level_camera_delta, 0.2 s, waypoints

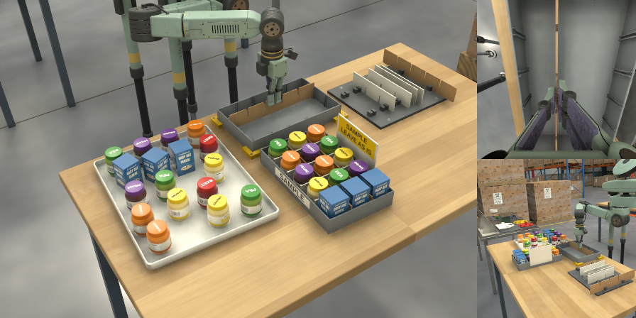R 65 946 1449, 1 100 0, 53 0 -85, 2. Base. Camera 1009, -3 63 78, 100 4 0

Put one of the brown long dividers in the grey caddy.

R501506500500500501498 B500500500
